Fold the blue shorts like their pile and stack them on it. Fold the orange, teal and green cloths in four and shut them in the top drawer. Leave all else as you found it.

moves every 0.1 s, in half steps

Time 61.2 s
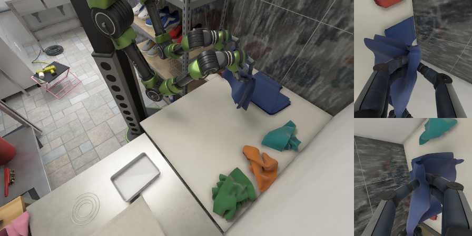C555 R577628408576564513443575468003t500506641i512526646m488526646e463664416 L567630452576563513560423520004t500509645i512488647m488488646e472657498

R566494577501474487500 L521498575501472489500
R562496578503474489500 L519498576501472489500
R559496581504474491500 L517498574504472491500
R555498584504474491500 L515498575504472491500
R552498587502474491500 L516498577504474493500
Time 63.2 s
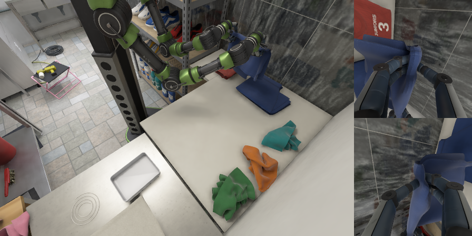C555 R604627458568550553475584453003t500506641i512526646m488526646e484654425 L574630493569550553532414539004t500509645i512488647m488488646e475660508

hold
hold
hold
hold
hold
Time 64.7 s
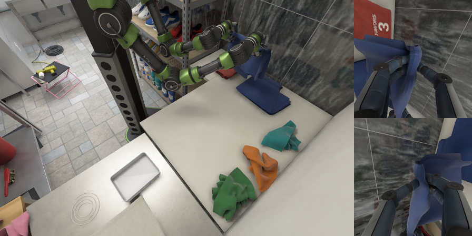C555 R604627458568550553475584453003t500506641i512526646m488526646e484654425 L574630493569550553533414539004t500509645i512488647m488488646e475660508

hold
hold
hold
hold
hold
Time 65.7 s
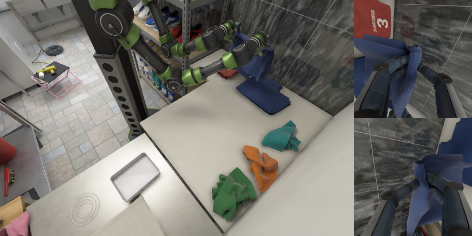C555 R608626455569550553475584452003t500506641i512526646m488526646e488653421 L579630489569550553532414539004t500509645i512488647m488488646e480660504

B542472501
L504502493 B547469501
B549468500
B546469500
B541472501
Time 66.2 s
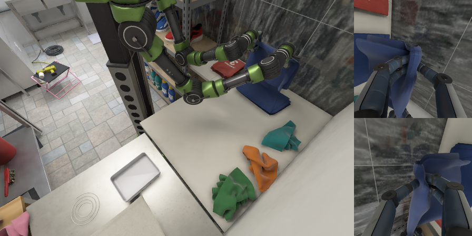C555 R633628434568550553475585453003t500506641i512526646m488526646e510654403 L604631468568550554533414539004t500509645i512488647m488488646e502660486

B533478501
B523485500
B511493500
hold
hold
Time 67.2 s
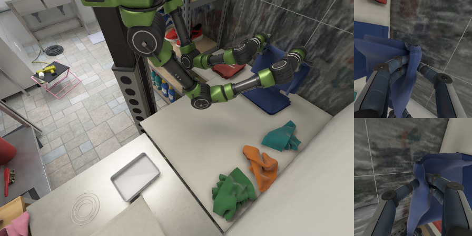C555 R640628428568550553475584453003t500506641i512526646m488526646e520654395 L611631462568550554532414539004t500509645i512488647m488488646e511660478

hold
hold
hold
hold
hold
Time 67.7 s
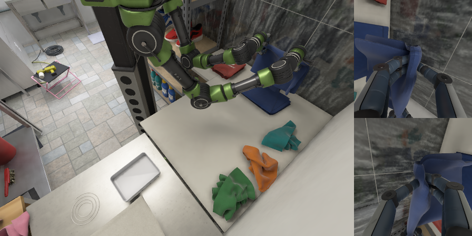C555 R639627428568550553475584453003t500506641i512526646m488526646e520654395 L610630463568550554532414539004t500509645i512488647m488488646e511660478

hold
hold
hold
hold
hold
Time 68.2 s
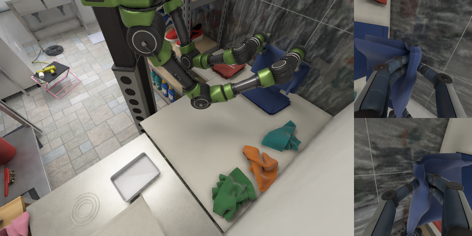C555 R639627428568550553475584453003t500506641i512526646m488526646e520654395 L610630463568550554532414539004t500509645i512488647m488488646e511660478

hold
hold
hold
hold
hold
R507498510 L507498510
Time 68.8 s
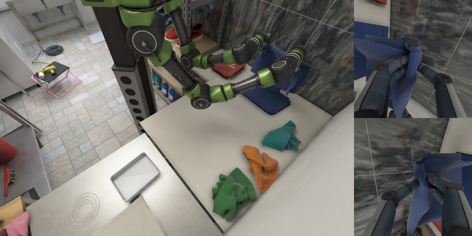C555 R640627428568550553475584453003t500506641i512526646m488526646e520654395 L610630463568550554532414539004t500509645i512488647m488488646e511660478

R518498520 L518498520
R532498533 L534500532
R545498541 L545500541
R551500548 L551502548
R553502549 L554502551
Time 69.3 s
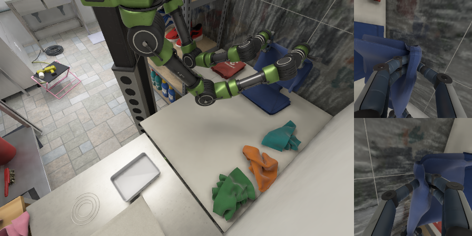C555 R647628435568550554475584453003t500506641i512526646m488526646e525650397 L618631469568550554532414539004t500509645i512488647m488488646e514659479

R553504547 L553504549
R550504546 L551504548
R550506544 L548506545
R547508543 L548506545
R545508541 L545508543
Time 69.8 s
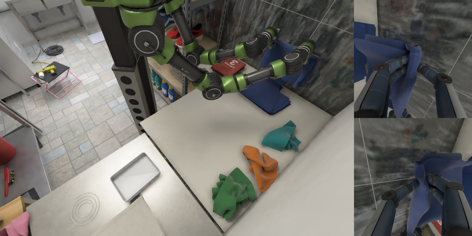C555 R658630444568550554475584452003t500506641i512526646m488526646e532644401 L629632478568550554532414539004t500509645i512488647m488488646e518658482

R544510539 L545510541500502500500
R542512538 L542512538
R541516536 L542516538
R539526535 L539524535
R536534533 L537534535
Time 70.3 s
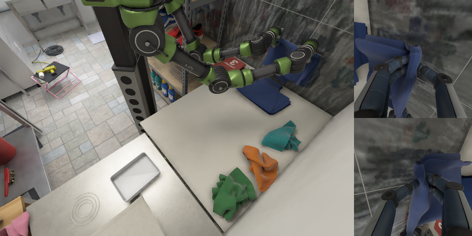C555 R667633451568550554475584453003t500506641i512526646m488526646e538636405 L638636486568550553533414539004t500509645i512488647m488488646e522657485

R534544532 L536546531
R533550528 L533552530
R527546523 L525550524
R519538517 L520540519
R509524510 L510524512
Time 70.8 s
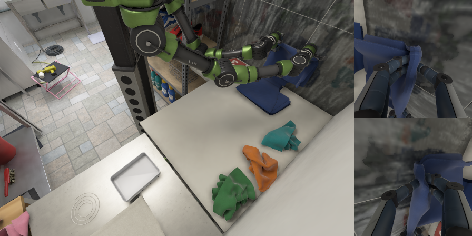C555 R673643457568550553475584452003t500506641i512526646m488526646e544629407 L644646491568550553533414539004t500509645i512488647m488488646e523657488

hold
L499502502
R496498499
hold
hold
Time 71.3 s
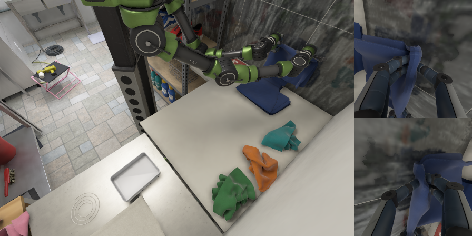C555 R674644457568550553475584453003t500506641i512526646m488526646e545628408 L644647491569550553533414539004t500509645i512488647m488488646e523657488

hold
hold
hold
hold
hold
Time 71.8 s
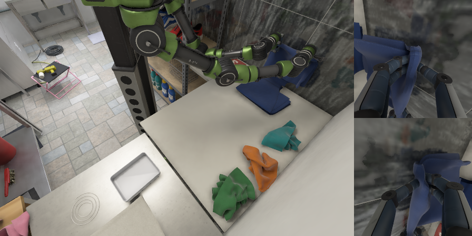C555 R674644457568550553475584452003t500506641i512526646m488526646e545628408 L644647491569550553533414539004t500509645i512488647m488488646e523657488

hold
hold
hold
hold
hold
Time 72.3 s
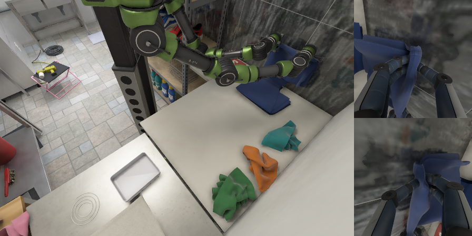C555 R674644457568550553475584452003t500506641i512526646m488526646e545628408 L644647491569550553533414539004t500509645i512488647m488488646e523657488

hold
hold
hold
hold
hold
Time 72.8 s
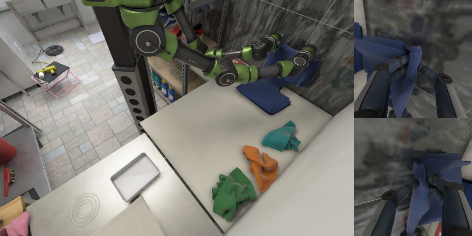C555 R674644457568550553475584452003t500506641i512526646m488526646e545628408 L644647491569550553533414539004t500509645i512488647m488488646e523657488

hold
hold
hold
hold
hold
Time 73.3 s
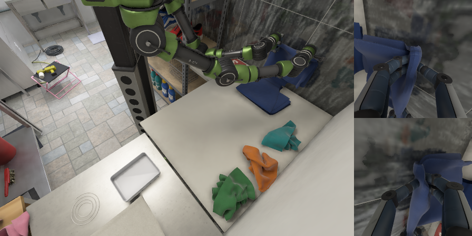C555 R674644457568550553475584452003t500506641i512526646m488526646e545628408 L644647491569550553533414539004t500509645i512488647m488488646e523657488

hold
hold
hold
hold
hold
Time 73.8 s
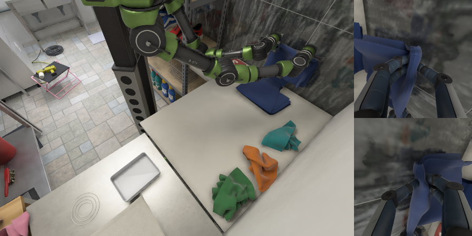C555 R674644457568550553475584452003t500506641i512526646m488526646e545628408 L644647491569550553533414539004t500509645i512488647m488488646e523657488

hold
hold
hold
hold
R494502500 L496502501
R494508500 L494508502
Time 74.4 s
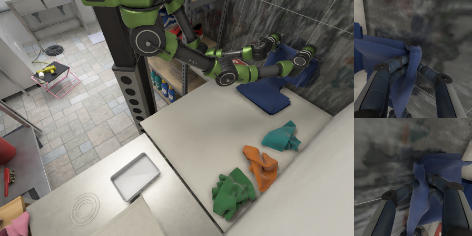C555 R674644457568550553475584453003t500506641i512526646m488526646e545628408 L644647491569550553533414539004t500509645i512488647m488488646e523657488

R490518501 L490518501
R487524499 L488526501
R482530497 L485530498
R479532493498500501500 L482532495
R475534486 L476534488498500501500
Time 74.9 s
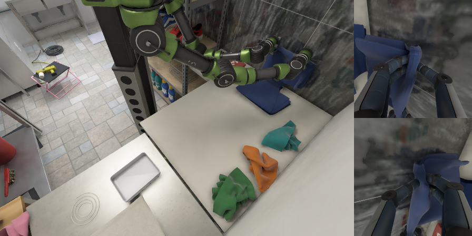C555 R672649457568550553475584452003t500506641i512526646m488526646e543630408 L643652491569550553533414539004t500509645i512488647m488488646e521659489

R470532481499500502500 L470534481499500502500
R464534475499500502500 L464534477497498503500
R459532472499500502500 L459534472
R458534470497500503500 L458534470497500503500
R458534470 L458534470
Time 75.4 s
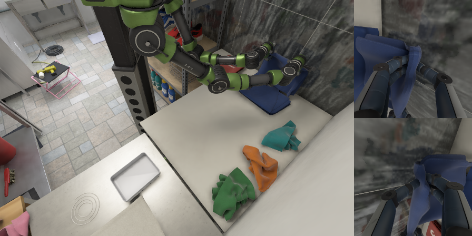C555 R666656453567552553474583451003t500506641i512526646m488526646e537638405 L636659487567552552534415540004t500509645i512488647m488488646e516661489

R458536470497500503500 L459536472497500503500
R459538472497500503500 L459538474
R461538472497500503500 L461538472497500503500
R461538472497500503500 L461540472497500505500
R461538472497500503500 L461540472497500505500
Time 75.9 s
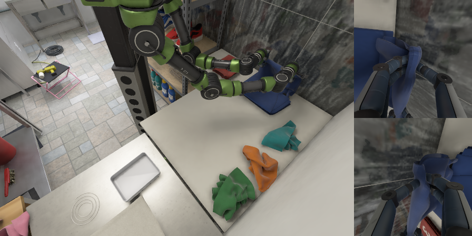C555 R658664447566555551472582450003t500506641i512526646m488526646e530646403 L629667481567554551536417541004t500509644i512488647m488488646e511663489

R460538470497500503500 L461540472
R460540470497500505500 L461540472497500503500
R461540472497500505500 L460538470497500503500
R461538472497500503500 L461538472495500505500
R461538472497500503500 L461538472
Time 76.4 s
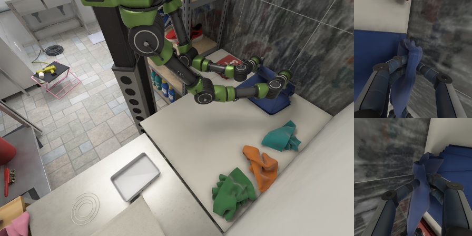C555 R651672441565557550469580448003t500506641i512526646m488526646e523652400 L622675475565557550538418543004t500509644i512488647m488488646e507664488

R463536471497500503500 L461538473497498505500
R463536473497500505500 L461536472497498505500
R463536473497500505500 L461536473495498505500
R463536473495500505500 L463534473
R463534473 L463534473495500505500
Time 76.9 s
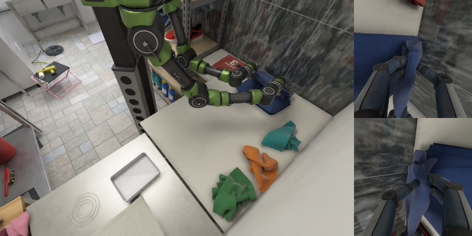C555 R644680435563560549467578447003t500506641i512526646m488527646e516656398 L615683469563560549541421545003t500509644i512488647m488488646e504665488

R463534473495500504500 L463534473
R464534475497500503500 L463534473495500505500
R464534475495500505500 L464534475
R464532475 L464532475495500505500
R465532472495500505500 L464532475
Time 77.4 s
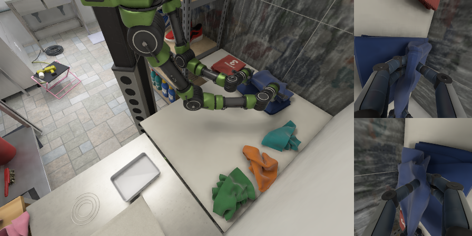C555 R637687430561564547465575444003t500506641i512526646m488527646e510660396 L608690464561563548543423547003t500509644i512488647m488488646e502665487

R466532474m500481494 L464532475495500505500
R466532474497498505500 L466530474
R471524479497498505500 L469526480497500503500
R476520482 L476520482497500503500
L485512490
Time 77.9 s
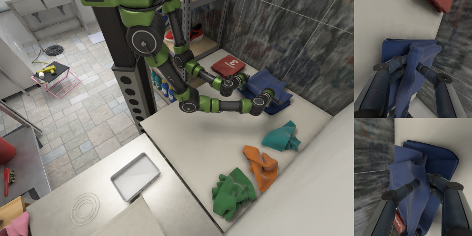C555 R632693425559566546463573443003t500506641i512526646m488527646e506662395 L602695459559566546545425548003t500509644i512488647m488488646e500666486

R490506494498500501500
R496500499
L496500501t500477487
hold
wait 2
R496502501 L496502501
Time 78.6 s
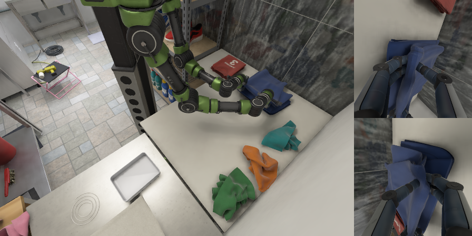C555 R631694424559567546462573442003t500506641i512526646m488527646e505662395 L601696458559567546546426549003t500509644i512488647m488488646e500666486

R494506502 L494506502
R490510503 L490510503
R490510503 L490510503i500521490
hold
hold
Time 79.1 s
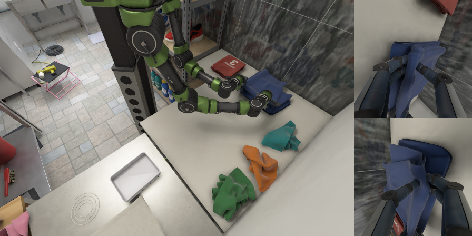C555 R630696425559567546462573442003t500506641i512526646m488527646e504662395 L600698459559567546546426549003t500509644i512488647m488488646e499666487

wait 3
Rt500514490m500482495 Li500520490m500518492
Rt500502496i500489497m500487496 Lt500488493i500511494m500509496
Rt500479503i500499499m500498499 Lt500509500i500493499m500492500
Rt500463505i500507501m500506501 Lt500524502i500481500m500480501
Rt500465504i500510501m500509501 Lt500526501i500478500m500479500
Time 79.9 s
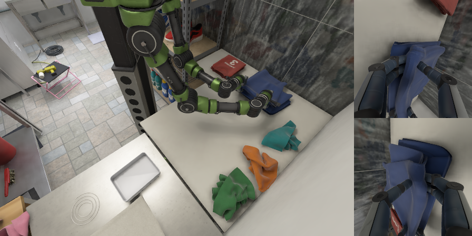C555 R630696425559567546462572442028t500482645i512527646m488527646e504662395 L600698459559567546546426549027t500522645i512479647m488477647e499666487

Rt500473501 Lt500521501m500483500
Rt500489500i500504501 Lt500508500i500488500m500491500
Ri500501500 Li500489501m500493501
Lt500499500i500489501m500493501
Rt500501500 Li500488501m500493501
R496498501 L496504501i500488502m500493501
R496496499 L496502499i500487502m500492501
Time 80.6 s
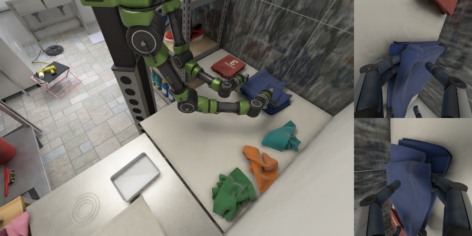C555 R629696425559567546462572442051t500466645i512533646m488533647e504662395 L600698459559567546546426549047t500534645i512471645m488469646e499666487

Li500487502
R496496499 L494502500i500486502m500492501
R495494497 L493500498
R495494497 L493500498i500486501
R495492497 L493500498i500486501
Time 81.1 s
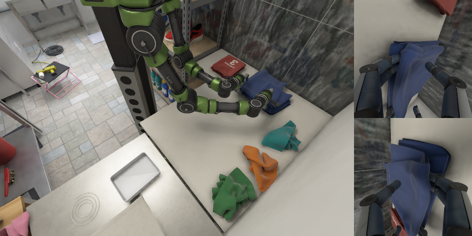C555 R629695424559567546462572442051t500466645i512533646m488533647e503663395 L599697458559567546546426549051t500534645i512468646m488465647e499666487

R493492496 L491498496i500486501
R490492493 L488498493499500502500
R484490488499500502500 L481496491m500498501
R479488483 L475492486499500502500
R471486479499500502500 L470490481499500502500i500491501m500504500
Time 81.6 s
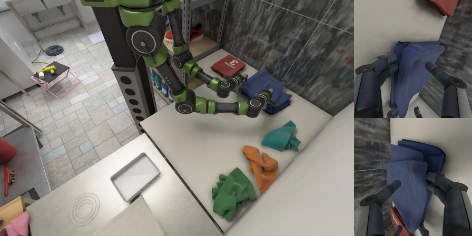C555 R626694422558568545462572442051t500466645i512533646m488533647e501664395 L597696456558568545547427550058t500534645i512457648m488461648e498666487

R466484476 L464484477i500503500m500505499
R463482473499500502500 L462482475499500502500i500509499m500505499
R461480472497500503500 L458480475499500502500i500510499
R461478472 L459476474497500503500i500507499
R461474473495500505500 L458474475495500505500
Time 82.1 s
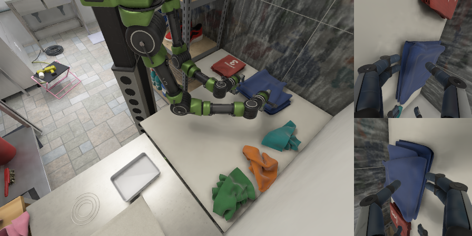C555 R619690416557569544460570441050t500466645i512533646m488533647e496666394 L589693451557569544548428550051t500534645i512466647m488467647e496666486

R459466474493502510500 L458466476493502510500
R459456474488502516500 L457458481488502516500
R456444475485504519500 L456444483485504519500
R453436474483504521500 L452432484483502521500
R451426474484504523500 L448420485483504521500
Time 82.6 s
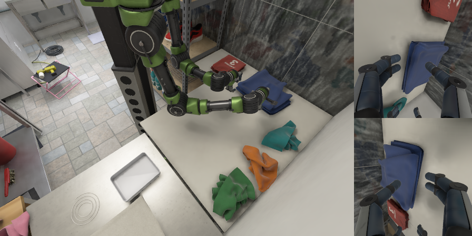C555 R611681411550579537452560436050t500466645i512533646m488533647e492667393 L581683447549579537556439555051t500534645i512467647m488467647e495667486

R451420474484504523500 L446416486486504523500
R456424477486504518500 L451422489486504518500
R464438481490502515500 L460436492490502515500
R476460488493502510500 L474460497
R486478496 L485478500
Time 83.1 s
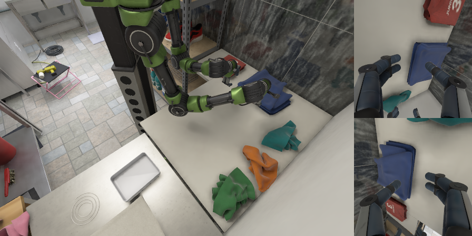C555 R604669406541586530445549433050t500466645i512533646m488533647e494666393 L573671444541586530564450558051t500534645i512467647m488467647e495666484

L494490502499500502500
hold
L498498501
hold
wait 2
E506498
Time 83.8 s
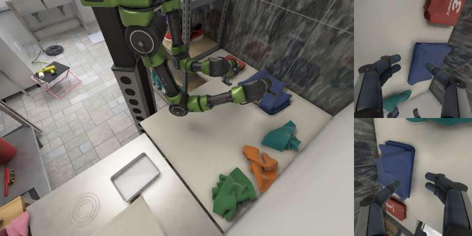C555 R604669406540587529444549433050t500466645i512533646m488533647e494666393 L572670444540587529564450559051t500534645i512467647m488467647e495666483

E521493
E535488
E535488
hold
hold
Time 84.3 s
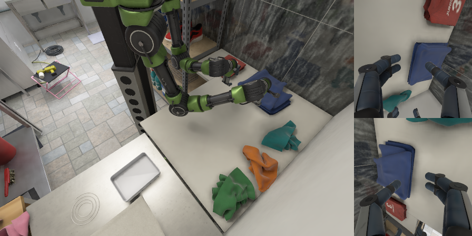C555 R604669406541587529444549433050t500466645i512533646m488533647e494666392 L572670444540587529564450559051t500534645i512467647m488467647e495666483

hold
hold
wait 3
B500500497
B500501490
B500502479
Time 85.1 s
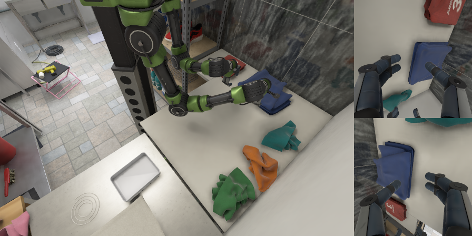C555 R603669405541587529444549433050t500466645i512533646m488533647e494666392 L572670443541587529565450558051t500534645i512467647m488467647e496666483

B499504467
B499505456
B499506447
B499506439
B499507432
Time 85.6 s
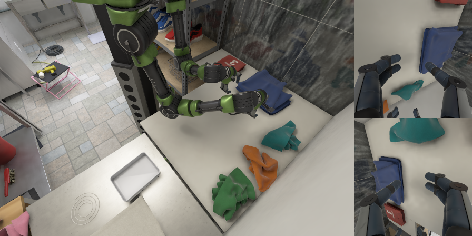C555 R592669383545587521433549444050t500466645i512533646m488533647e482666389 L569670426545587521573450546051t500534645i512467647m488467647e500666478

B499508426
B499508422
B499508420
B499508420
B499508421
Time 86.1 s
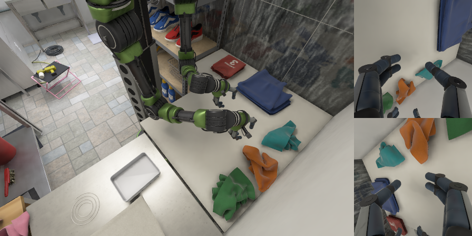C555 R566669350549587508420549465050t500466645i512533646m488533647e463666388 L556670398549587508584450523051t500534645i512467647m488467647e505666468

B499508425
B500508430
B500507436
B499506443
B499504453
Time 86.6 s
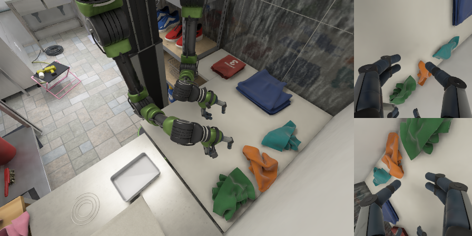C555 R537669329550587495414549486050t500466645i512533646m488533647e446666391 L539670378550587495587450502051t500534645i512467647m488467647e507666459

B499503463
B500503474
B500502485
hold
hold
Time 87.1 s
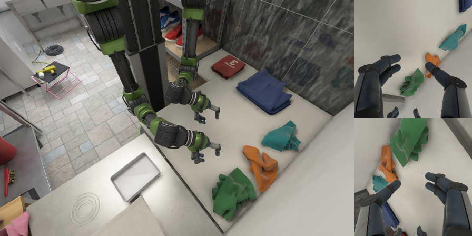C555 R526669324549587491413549494050t500466645i512533646m488533647e440666393 L532670372549587491587450494051t500534645i512467647m488467647e507666455

hold
hold
L516502499500502503500t500497500i500503500m500504500
L536506495501506506500t500495500i500505500m500505500
L567512490501510508500m500505500
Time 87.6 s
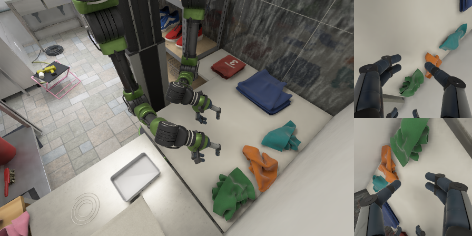C555 R526669324549587491413549494050t500466645i512533646m488533647e441666393 L534670372548587491587451493046t500532645i512468647m488469647e508666455

L590516487502514511500t500496499m500503499
L605518483500518513500t500489497i500508498m500508498
L610520482502520514500t500497499i500503499m500503499
L611520480502520514500t500502501i500500501m500499501
L611520480502518514500i500497501
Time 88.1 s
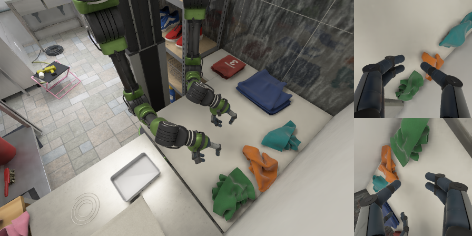C555 R526669324549587491413549494050t500466645i512533646m488533647e441666393 L553674368539591488590460482034t500526644i512474646m488475646e514667457

L611520480500518513500
L611520480500518513500m500499500
L611520480499520514500
L611520480501520516500
L611518480501520516500
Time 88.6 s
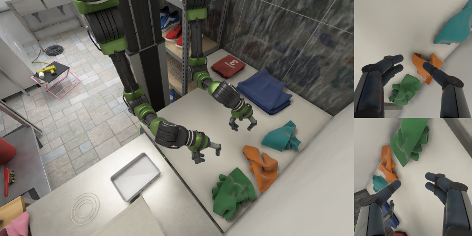C555 R526669324549587491413549494050t500466645i512533646m488533647e441666393 L575679364527595485590469470040t500529645i512472647m488472647e522665454

L613520482502518514500
L613520482500518513500
L610520482500518513500
L595516483502516511500
L575512486501512508500
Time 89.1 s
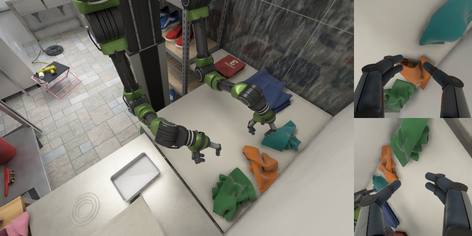C555 R526669324549587491413549494050t500466645i512533646m488533647e441666393 L596683360516597484589479459040t500529645i512472647m488472647e533661448

L548506493501508506500
hold
hold
hold
hold
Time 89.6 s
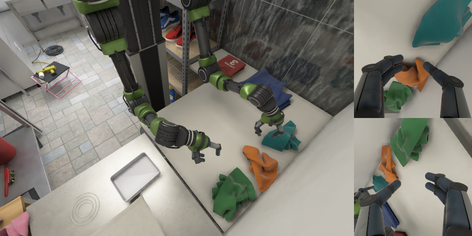C555 R526669324549587491413549494050t500466645i512533646m488533647e440666393 L602684359513598484588481456040t500529645i512472647m488472647e536659446

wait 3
L497498500
hold
L497498500
hold
hold
L486504499502502501500
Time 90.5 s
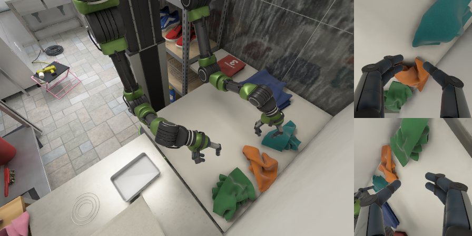C555 R526669324549587491413549494050t500466645i512533646m488533647e441666393 L602684358513598484588481456040t500529645i512472647m488472647e536659446

L472510494503504502500
L451520489506508505500
L438526486509510504500
L432532484512512507500
L434534486512512507500
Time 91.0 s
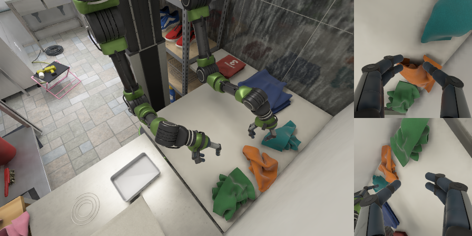C555 R526669324549587491413549494050t500466645i512533646m488533647e441666393 L593688356510599488586486451040t500529645i512472647m488472647e534660445

L441534486513514510500
L450536488511512508500
L461536489510510507500
L472538491508508506500
L479538492506506505500
